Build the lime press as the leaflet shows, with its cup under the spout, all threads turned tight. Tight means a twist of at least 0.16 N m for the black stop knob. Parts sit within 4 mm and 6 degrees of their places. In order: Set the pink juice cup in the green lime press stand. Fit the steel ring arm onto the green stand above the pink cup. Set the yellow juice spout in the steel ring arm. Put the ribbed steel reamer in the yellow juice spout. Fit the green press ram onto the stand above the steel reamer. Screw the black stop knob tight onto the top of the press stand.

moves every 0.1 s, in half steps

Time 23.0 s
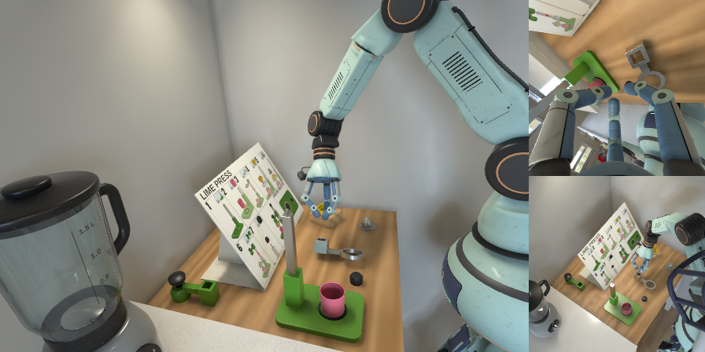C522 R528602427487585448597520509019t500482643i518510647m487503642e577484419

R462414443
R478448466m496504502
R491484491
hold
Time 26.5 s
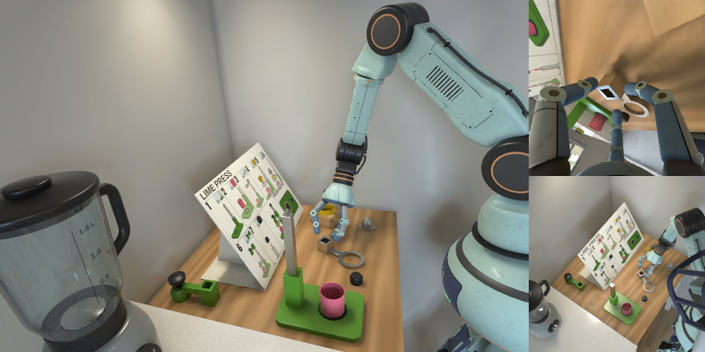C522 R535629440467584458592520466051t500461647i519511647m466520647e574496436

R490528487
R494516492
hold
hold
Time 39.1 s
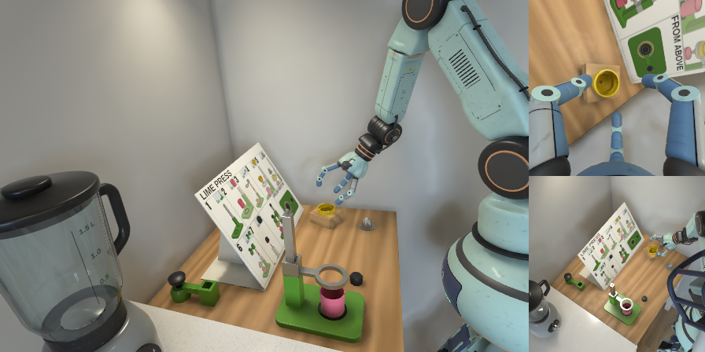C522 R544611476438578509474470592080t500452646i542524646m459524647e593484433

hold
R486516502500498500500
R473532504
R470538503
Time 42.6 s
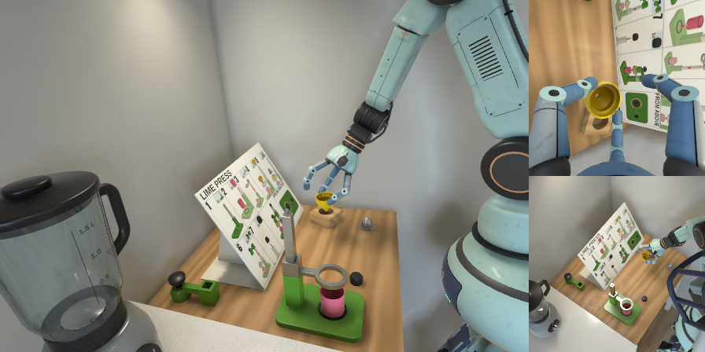C522 R530597445441580488443469576069t500460647i542524646m466521647e593475412

R483472387498460501500
R481472388497458503500
R482472385497458503500
R483474382496458502500
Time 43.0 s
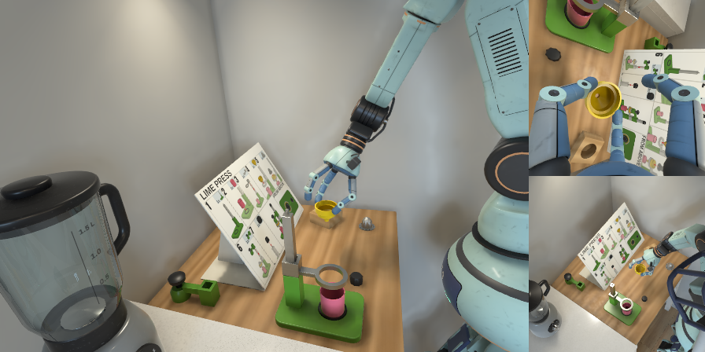C522 R527591420446579470423469556069t500460647i542524646m466521647e596471402

R484478384496458502500
R484486384496456502500
R486494383496456502500
R485506388498456501500
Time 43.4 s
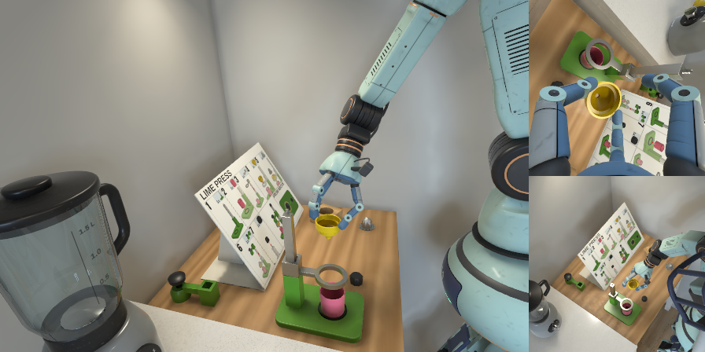C522 R524588394458578454410469530069t500460647i542524646m466521647e597470396

R486518394497456499500
R487522420499464498500
R489520448500476500500
R494514472498486501500
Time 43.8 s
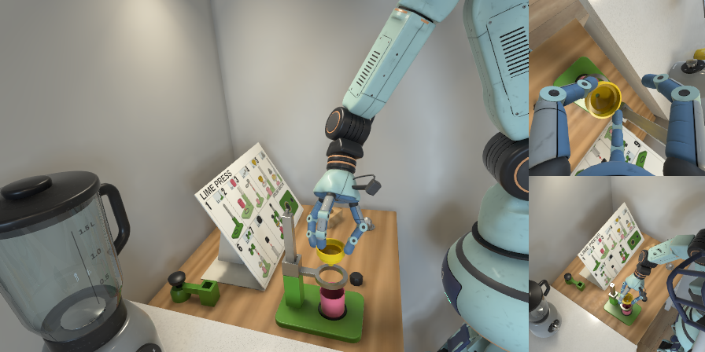C522 R522592376472579445405470505069t500460647i542524646m466521647e589472395

R496508486
R499504494500498500500
hold
R500500500
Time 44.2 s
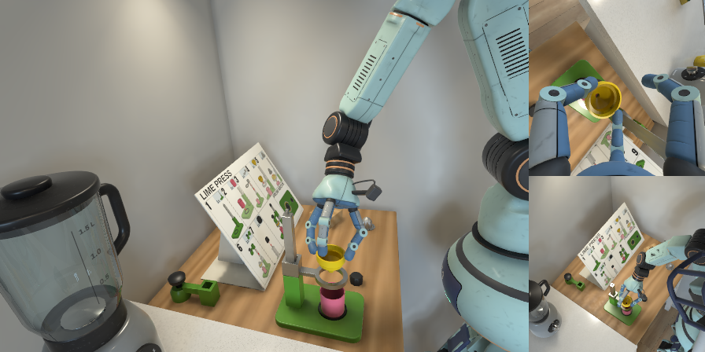C522 R522593374473579444405470503069t500460647i542524646m466521647e588473395

hold
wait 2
R501512502499500498500
R499524503498500496500
R497528503498500496500
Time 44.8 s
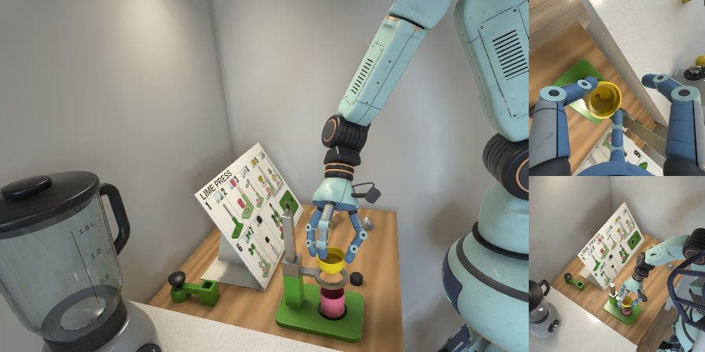C522 R522596374475579444404471503069t500460647i542524646m466521647e585474396

R499526503
R500526500499500498500
R502524499
R500520500
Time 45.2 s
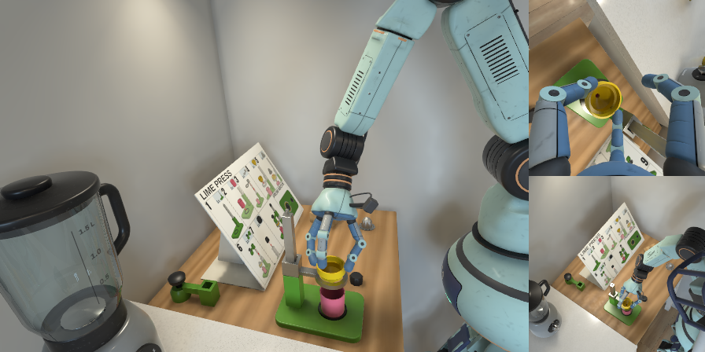C522 R522601374476578443404472503069t500460647i542524646m466521647e579477398

R500518500
hold
hold
hold
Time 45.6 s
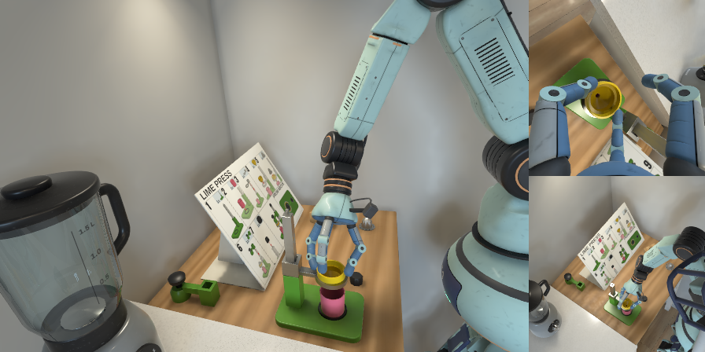C522 R522603374476579443404472503069t500460647i542524646m466521647e577478398

hold
Rt500489500m493504500
Rt500488501m492505501
Rt500487500m492505500
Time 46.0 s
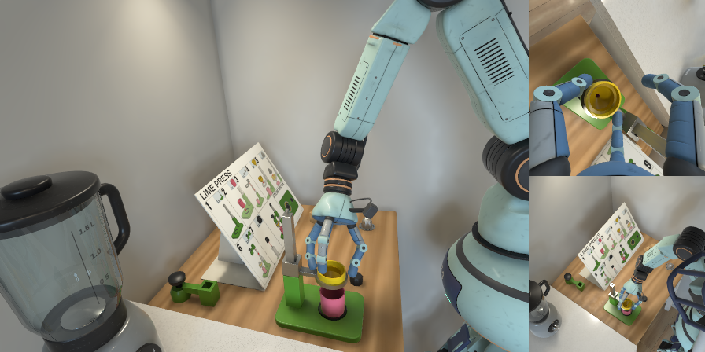C522 R522603374476579443404472503080t500450648i542524646m461524647e577478398

Rt500495499m494503500
Rt500501499m497501499
Rt500504499m497499499
Rt500503500m497498499
Rt500502500m498497500
Rm499497501
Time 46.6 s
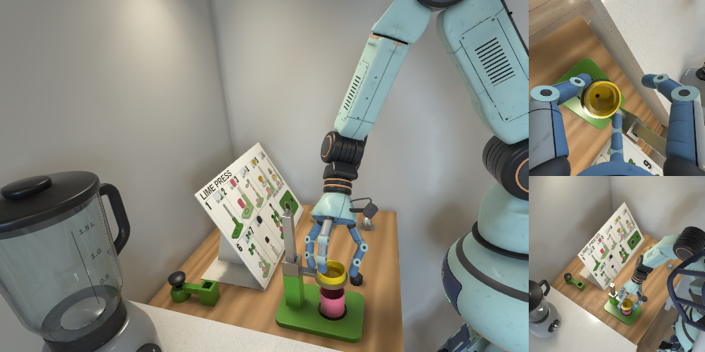C522 R521603374476579443404472503082t500451647i542524646m458524646e577478398

Rm501497501
Rm503497502
R499502498
R500498500t500506500i495497500m505498500
R505482511t500512500i490494500m510495499
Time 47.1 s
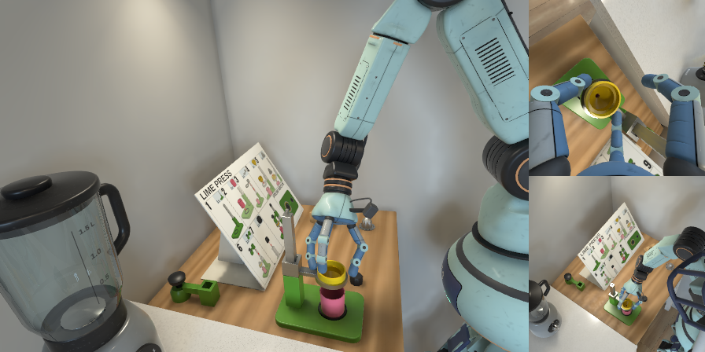C522 R522603374476579443404472503077t500452647i541524646m461522648e578478398

R513462527t500512500i490494500m506497499
R525450548502504499500t500505500i496498500m505497499
R536450567503510497500t500505500i496498500m503498500
R545478583502518495500t500503499i496498499m505497499
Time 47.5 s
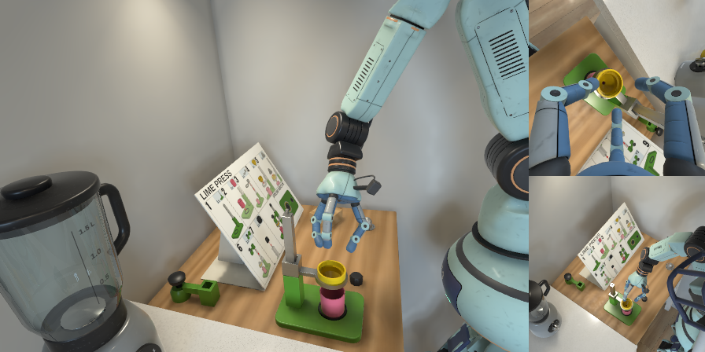C522 R526594384474579445404473506058t500463647i532519646m469518646e589473398

R551506595502526495500t500503500i497498500m502499500
R554524596502530495500t500504499i495497499m505497499
R554532596502534495500t500499500i501500500m500500501
R555536596504536494500t500499501i501500501m499501501
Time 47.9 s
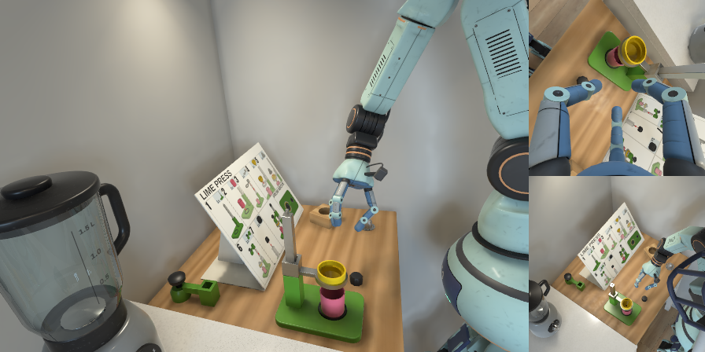C522 R537597405465580452407476527049t500467646i528516646m473516646e593473404

R555534596505536496500t500499501
R557534595506536495500
R556534593506536495500
R559536594507538497500m499500500
